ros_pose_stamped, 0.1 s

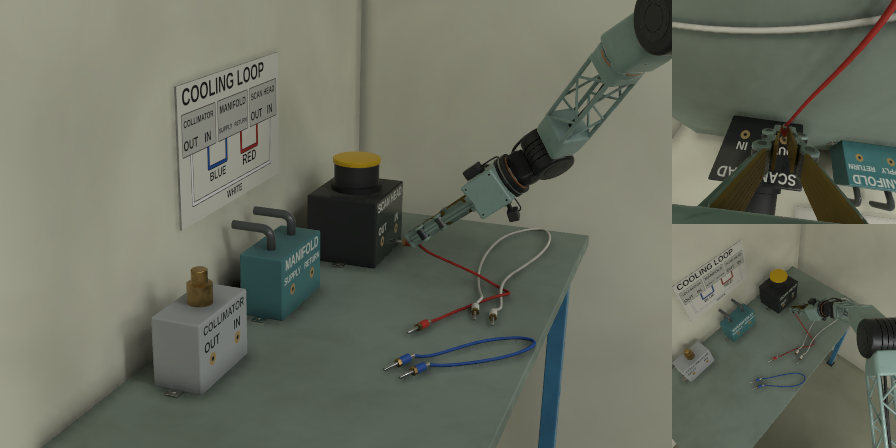R 934 -707 73, 78 -1 -63, 0 100 0, 13. Base. Camera 357 1280 787, 34 -88 -32, -93 -36 1
pose: {position: {x: 0.9339, y: -0.7070, z: 0.0733}, orientation: {x: 0.001, y: 0.902, z: -0.002, w: 0.432}}
gripper: {position: 0.0131}
base: {forward: 0.0000, left: 0.0000, turn_left: 0.000}

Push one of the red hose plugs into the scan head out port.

pose: {position: {x: 0.9356, y: -0.7058, z: 0.0733}, orientation: {x: 0.003, y: 0.903, z: -0.004, w: 0.429}}
gripper: {position: 0.0004}
base: {forward: -0.0001, left: 0.0000, turn_left: 0.000}
